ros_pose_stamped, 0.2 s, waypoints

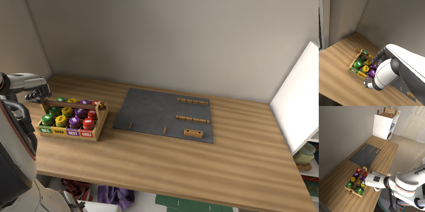R 424 274 237, 6 1 -100, 100 2 6, 45, tips 21 20 176, 21 112 178, 9 62 106, -14 57 93, -31 55 84. Base. Camera -43 -206 743, 74 2 -67, 9 -99 7
pose: {position: {x: 0.4242, y: 0.2739, z: 0.2366}, orientation: {x: 0.699, y: 0.715, z: 0.024, w: 0.021}}
gripper: {position: 0.0454}
thumb: {thumb_x: 0.0211, thumb_y: 0.0204, thumb_z: 0.1764}
index: {index_x: 0.0214, index_y: 0.1123, index_z: 0.1784}
middle: {middle_x: 0.0085, middle_y: 0.0620, middle_z: 0.1056}
ring: {ring_x: -0.0139, ring_y: 0.0568, ring_z: 0.0934}
little: {little_x: -0.0306, little_y: 0.0552, little_z: 0.0843}
base: {forward: 0.0000, left: 0.0000, turn_left: 0.000}

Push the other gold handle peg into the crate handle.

finished: true
